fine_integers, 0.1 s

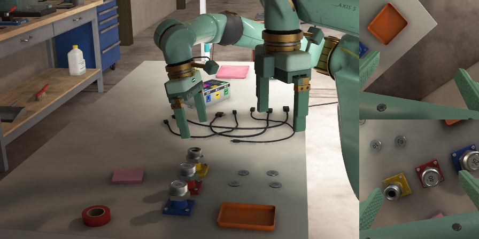R 579 -133 161, -14 15 -98, 69 72 1, 110. L 540 174 273, 0 0 -100, 0 100 0, 110. Camera 1031 935 582, -34 -88 -33, -93 37 -4
57866,-13280,16063,-10980,-27336,-1338,11000,53958,17363,27252,0,31405,-12,11000

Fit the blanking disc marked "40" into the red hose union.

57821,-13264,16264,-10969,-27306,-1312,11000,53974,17360,27243,3,31398,-9,11000
